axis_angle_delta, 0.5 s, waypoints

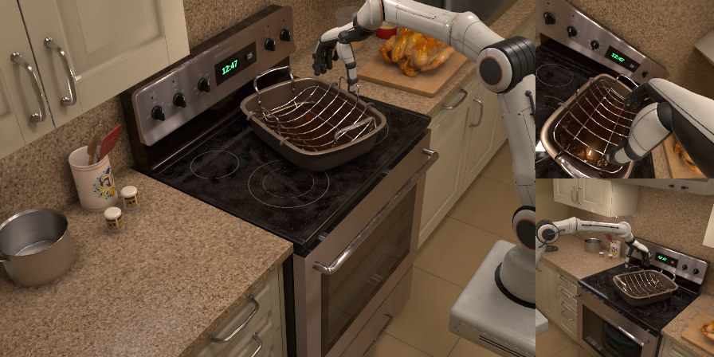R 755 -239 251, 4 0 -100, 96 -28 4, 117, tips 21 -3 176, 30 136 178, 6 136 178, -18 136 173, -39 136 152. Camera -126 1177 1126, 51 -62 -59, -80 -60 -5

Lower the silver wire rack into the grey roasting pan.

position: -0.8 0.4 0.1; rotation: 0.35 0.93 0.11 0.9; gripper: 11.7; thumb: 0.0 0.0 0.0; index: 0.0 0.0 0.0; middle: 0.0 0.0 0.0; ring: 0.0 0.0 0.0; little: 0.0 0.2 0.0
